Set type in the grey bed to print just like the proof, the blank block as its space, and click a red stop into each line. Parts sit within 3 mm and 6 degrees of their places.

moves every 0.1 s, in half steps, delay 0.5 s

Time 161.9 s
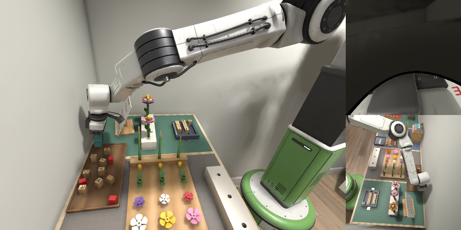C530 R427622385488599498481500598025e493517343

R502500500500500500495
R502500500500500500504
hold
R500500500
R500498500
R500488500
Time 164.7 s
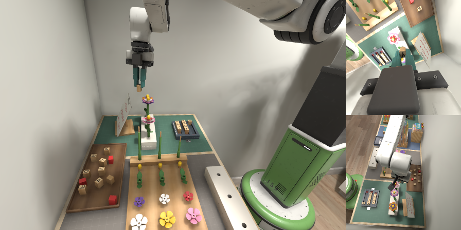C530 R472558404499599487400500504015e493471333

R599572547502414500500
R593584544502418500500
R587592542500424500500
R577600537500434500500
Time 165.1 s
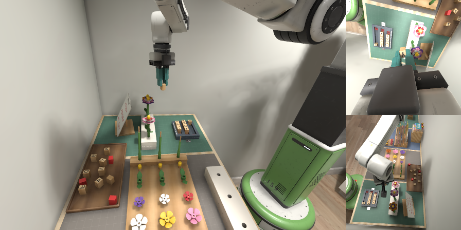C530 R495560415507599490418500443015e491472340

R566606532500442500500
R548600523502458500500
R531588516502472500500
R517570509500484500500
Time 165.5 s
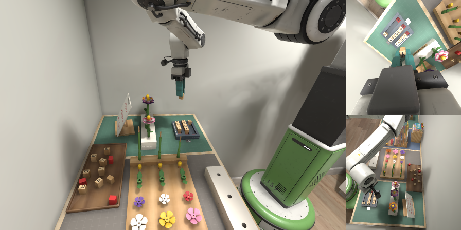C530 R516575425511599496467500406015e487484351

R510556503500490500500
R504542502
R502536500
R500530502
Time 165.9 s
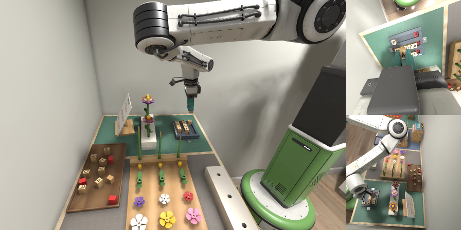C530 R530597432513599501507500400015e488508359

R500526500
R500516500
R500508500
hold
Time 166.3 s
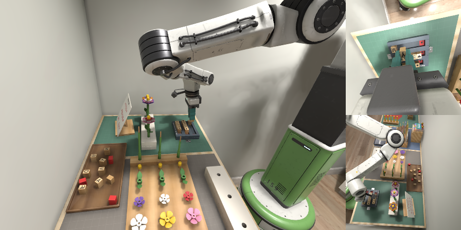C530 R533610433513599502516500401015e491519360

hold
R500500500
hold
hold
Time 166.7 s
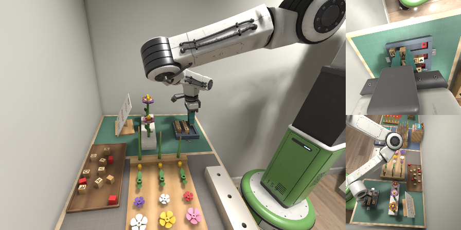C530 R533616433513599502516500401015e492523360

hold
R500500500
R500504500
R500506500
R500508500500500502500
R500510500
R500512500
R500512500
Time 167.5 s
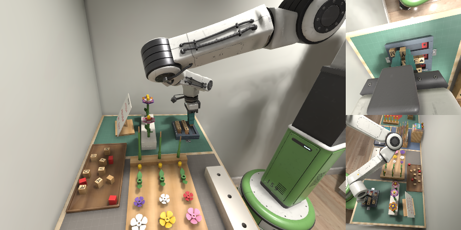C530 R533616433513599502516500401015e493523360

R500510500
R500506500500500500510
R500502500500500500504
hold
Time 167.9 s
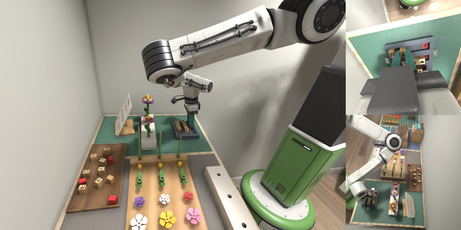C530 R533618433512599502516500401015e493525360

R500500500
hold
hold
hold
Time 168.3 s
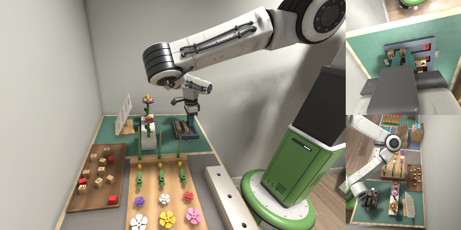C530 R533620433512599502516500401015e494526361

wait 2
R500492500
R500482500
R500472500e492478501
R500466500500500500507e490474501
R496454498500498500500e490468495
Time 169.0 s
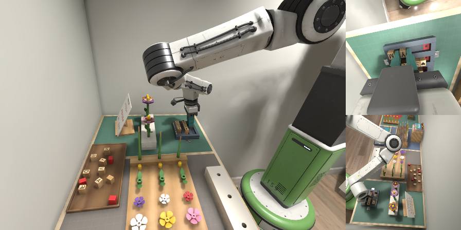C530 R533620433512599502516500401019e494526361

R490440497e487460489
R480420495500496500500e485446483
R467408490500492500500e484434473
R449402485498488500500e483418461
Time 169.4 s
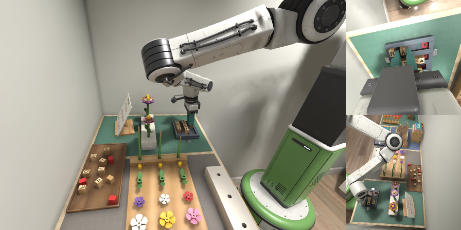C530 R533616433512599502516500401019e493524360

R433402481498486500500
R420406477498484502500
R414412472500482502500
R408420468500480502500
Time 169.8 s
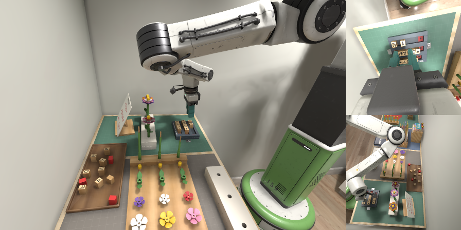C530 R530604432512599502518500402026e490515358

R403428463498478502500
R401436457498478502500
R398444449498476502500
R399456437498474504500
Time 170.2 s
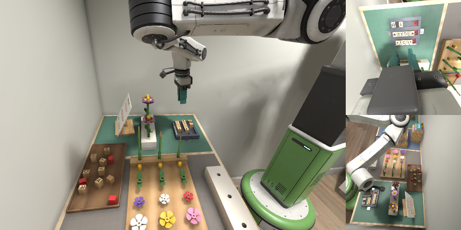C530 R515581428510599503529500404026e488498348

R403468429496472504500
R408484416496470504500
R415498408498470504500
R429516399498470502500
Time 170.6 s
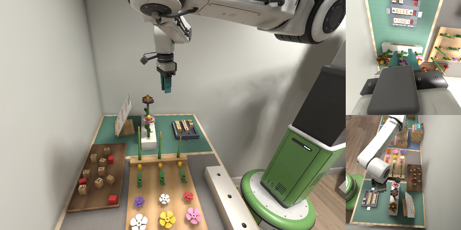C530 R494567419508600504544500410026e490485335

R441530394496472502500
R453546393496474502500
R463556392498476502500
R471564396498476502500
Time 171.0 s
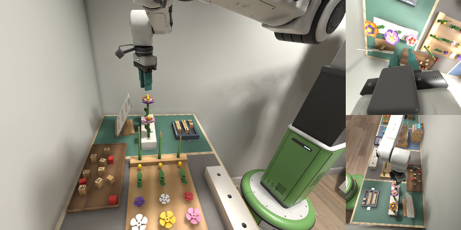C530 R476561405505600504560500420026e495479323

R475570399496478504500
R481578405496480502500
R484586409498482502500
R488594417498484502500
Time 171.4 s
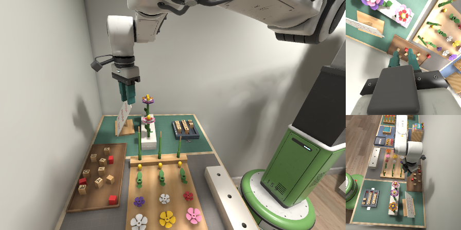C530 R462568380503600503577500436026e502481311

R491598426498484502500
R492596446498488502500
R496590466498494502500
R499574482
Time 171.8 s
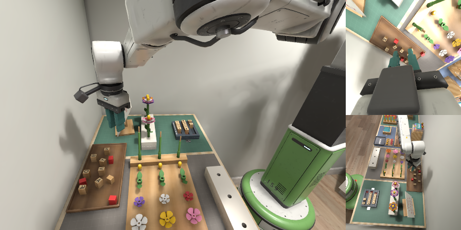C530 R457582361502600501585500447026e509489301

R499556490500498500500
R500534494
R498516498
R500506500
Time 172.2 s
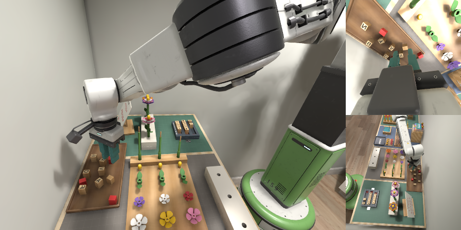C530 R455605345500600501591500458026e513502298

R500502500
hold
hold
hold
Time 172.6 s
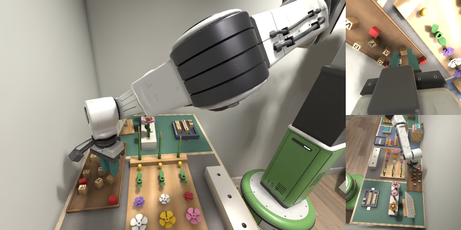C530 R455616343501600500591500458026e513511300

R500508500
R500516500
R502524500
R502526500
R500520500
R498510502500500502488
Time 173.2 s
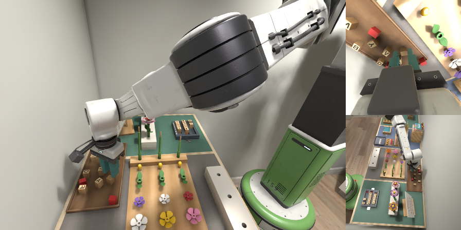C530 R454616343500600500591500458026e513511300

hold
hold
hold
hold
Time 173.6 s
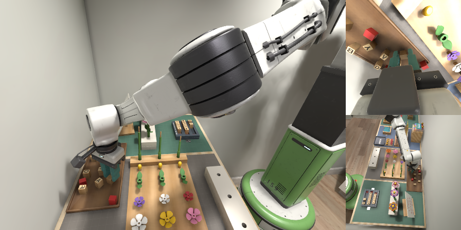C530 R455622343501600500591500459026e513514301

hold
hold
hold
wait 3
R500500500500500500494
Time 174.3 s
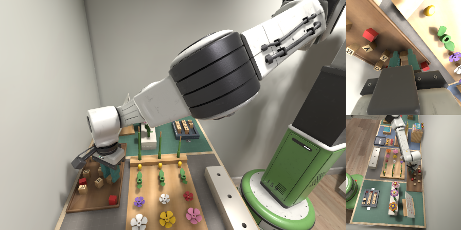C530 R454622343500600500591500459026e513515302

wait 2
R502488500
R502474500
R500458500498500500500
R500448500
R502436504500502498500e497450488
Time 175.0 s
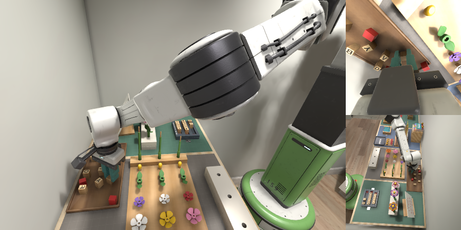C530 R454622343500600500591500459019e513515302

R503424510500506498500
R504410524500514500500
R507398538500520500500
R510392557500530498500
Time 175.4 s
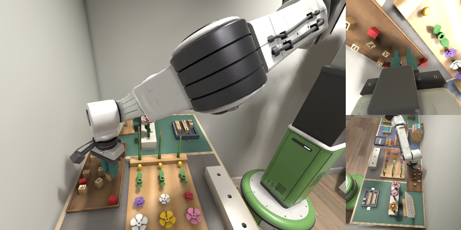C530 R454616343500600500591500458019e513512300

R515394575500540498500
R518402589500548498500
R523408597500552500500
R527418604502558500500
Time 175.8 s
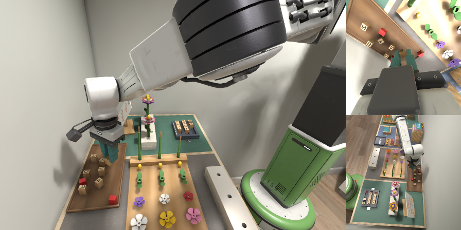C530 R455599346499600500588500452019e513501298

R534426608502564498500
R542436611500568498500
R550446613500572500500
R564460610500578500500
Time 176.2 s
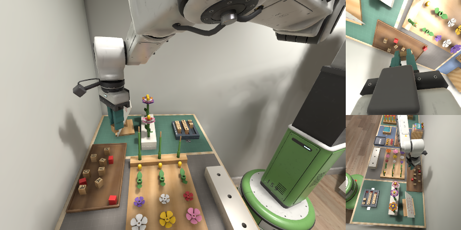C530 R458577363500600499569500428019e509486301

R577478605500582500500
R591498596500582500500
R600516583502582498500
R607534571502578498500
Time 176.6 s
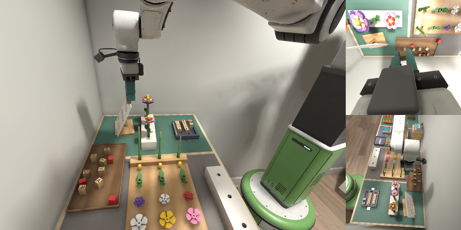C530 R465564383500600500535500406019e503476311

R610550559500574500500
R609562547500568500500
R607572539500564500500
R602580531502560500500
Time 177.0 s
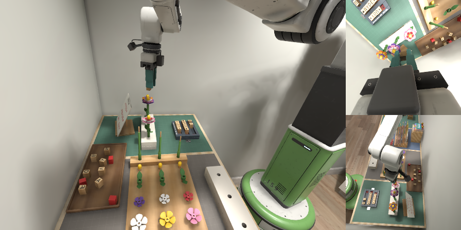C530 R483559407499600499469499405019e496474325

R598588525502554500500
R590596522500548498500
R581600518500544498500e501580572
R561596514500532500500
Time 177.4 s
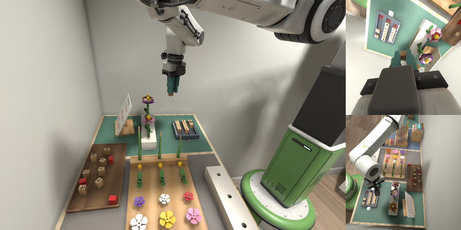C530 R503568418500600499429499430019e490481339

R541588507502520500500
R522572504502512500500
R512556503500508500500
R506542502
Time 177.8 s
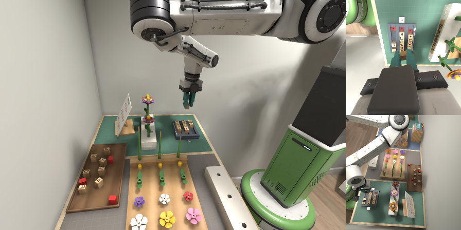C530 R526590425500600499405500468019e487497353

R504534500
R500528500
R500526500
R500518500
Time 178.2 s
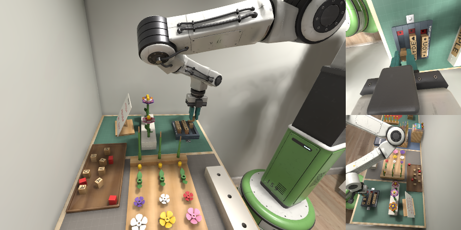C530 R534606426500600500402500482019e489512362

R500508500e500500504
hold
R500500500
hold
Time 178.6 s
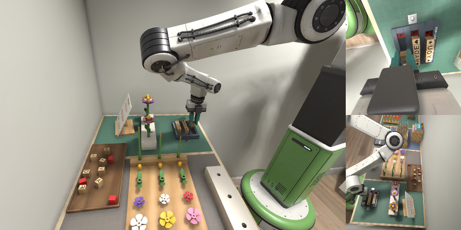C530 R535615426500600500401500483019e491518363

hold
hold
hold
hold
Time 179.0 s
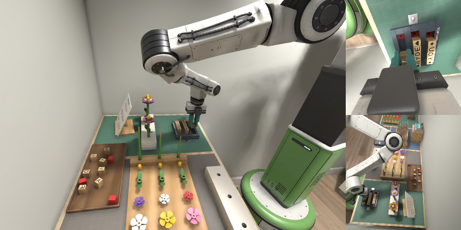C530 R535617426500600500401500483019e491519364

R500502500
R500506500
R500510500
R500512500
R500510502
R500508504
R500506506
R499502510
R499500512
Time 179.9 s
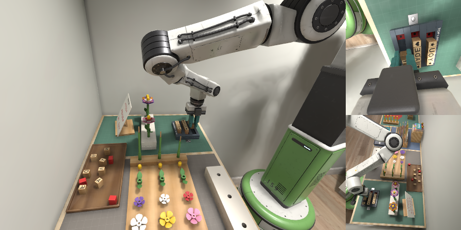C530 R535618426500600500401500483019e491520364

R499500512
R499500510
R499500512
R499500512502502500510
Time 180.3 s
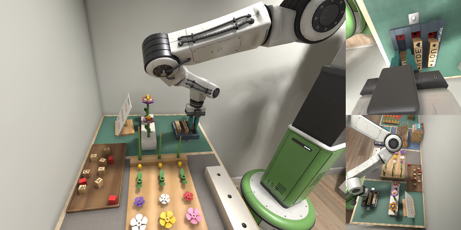C530 R535620427500600500401500483019e492521365

R499500508502502500505
R500498502500500500500
R500498502
hold
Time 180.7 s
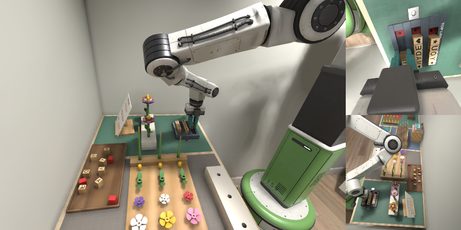C530 R535620429500600500401500483019e492521367

hold
hold
hold
R500492498
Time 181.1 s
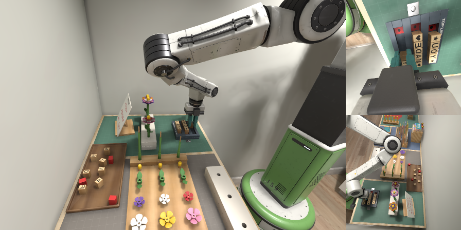C530 R534620431500600500401500484019e492522368

R500484498
R500474500
R500466500
R494452496
R485440491e485448487
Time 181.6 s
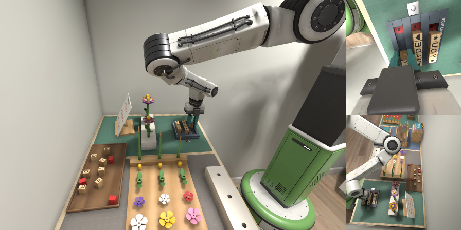C530 R534620431500600500401500484024e492522368

R471426482
R454416473500502500500
R433418457500504500500
R416424446498508500500
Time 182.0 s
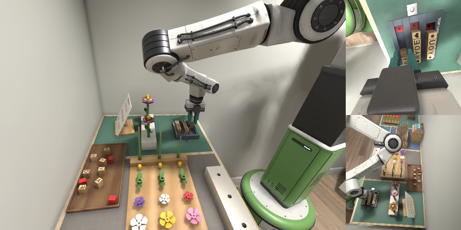C530 R534615431500600500401500484024e491518367

R404432438498512500500
R399440435498516500500e515396423
R397452431498520500500e521402428
R397460429498524500500e528420434
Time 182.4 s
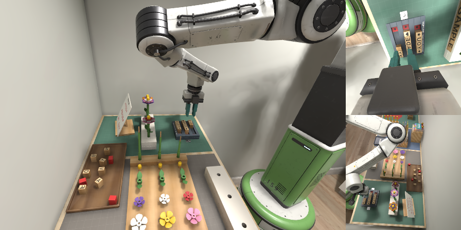C530 R530602428500600500401500484024e488505361

R396470423498530500500e528436444
R396478419496536500500e528468438
R396490417496544500500e526494434
R400502415496548500500e522506444
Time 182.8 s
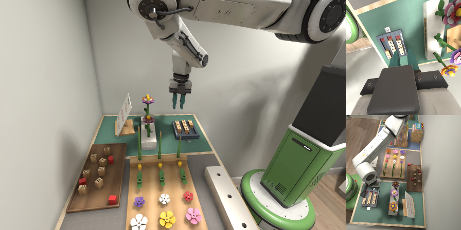C530 R509585415500600499400500493024e489483343

R400510413496552502500e517502461
R404520410494556502500e512504473
R406530410494560502500
R410538410496564504500
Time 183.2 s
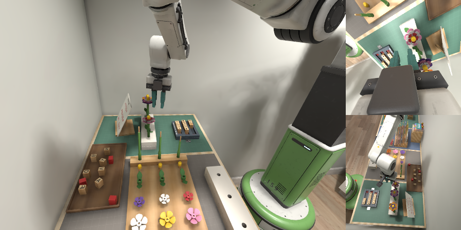C530 R486578399499600498401499514024e494470330

R414548410496568504500
R418556413496570506500e508568467
R422566419496570506500e508584469
R429576425498566506500e510596473
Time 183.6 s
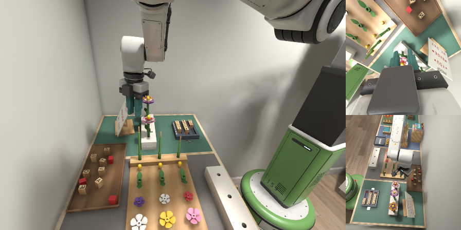C530 R465580380498600496413500549024e498471320

R444584442498554504500e509592489
R463584458498538504500e502582504
R476568478498524504500e505568508
R489560491500514502500e510566503
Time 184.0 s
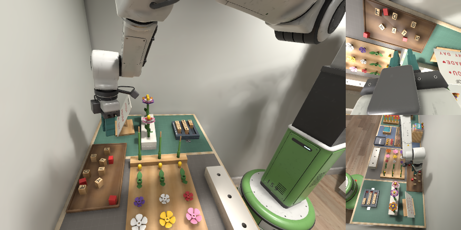C530 R447590361493600495445500584024e500480315

R496536496500508502500e506544502
R498518498e502520502
Re500506502
R500502502
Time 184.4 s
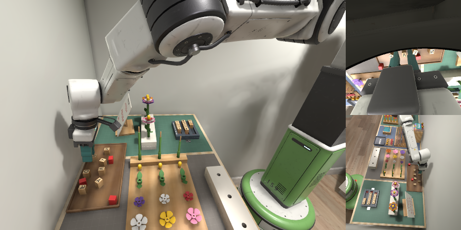C530 R434607347489599498481500598024e501499312

hold
hold
hold
hold
